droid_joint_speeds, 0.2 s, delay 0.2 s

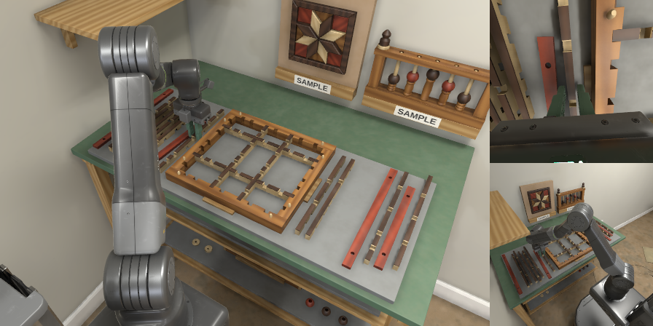R joints -34 48 71 0 61 34, 576 273 857, 0 0 -100, 0 -100 0, 19. Torso joints 395. Base. Camera -165 -384 1661, 61 39 -69, 53 -85 -1

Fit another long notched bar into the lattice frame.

[0.00, 0.00, 0.01, 0.00, 0.00, 0.00, 1.00, 0.000, 0.000, 0.000, 0.00]
